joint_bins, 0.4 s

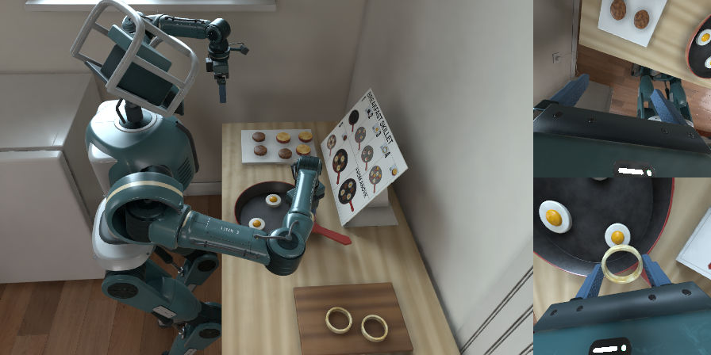R joints 80 23 -88 92 -100 88 -45, 468 -58 85, 1 0 -100, 91 41 1, 67. L joints 38 109 -15 131 117 -98 34, 262 373 282, 0 0 -100, 0 -100 0, 110. Torso joints 380. Base. Camera 190 -853 1068, 14 70 -70, 99 -16 3

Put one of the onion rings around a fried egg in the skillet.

122 115 124 127 122 124 140 148 128 128 128 128 128 128 128 255 128 128 128 128
